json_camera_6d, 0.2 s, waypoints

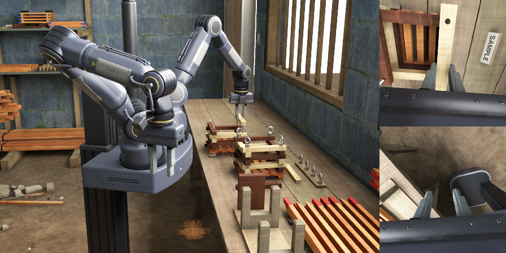R -71 111 1056, 1 96 27, -91 -10 40, 38. L 249 -44 2027, 1 96 26, 100 -3 7, 21. Base. Camera 670, -1 -96 -27
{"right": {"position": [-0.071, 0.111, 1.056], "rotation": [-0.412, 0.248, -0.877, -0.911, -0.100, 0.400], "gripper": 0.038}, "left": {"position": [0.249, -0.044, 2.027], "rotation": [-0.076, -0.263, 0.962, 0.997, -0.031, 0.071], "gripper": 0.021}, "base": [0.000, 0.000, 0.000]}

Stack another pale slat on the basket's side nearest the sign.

{"right": {"position": [-0.071, 0.111, 1.057], "rotation": [-0.412, 0.248, -0.877, -0.911, -0.100, 0.400], "gripper": 0.038}, "left": {"position": [0.249, -0.038, 2.028], "rotation": [-0.076, -0.264, 0.962, 0.997, -0.031, 0.071], "gripper": 0.000}, "base": [0.000, 0.000, 0.000]}
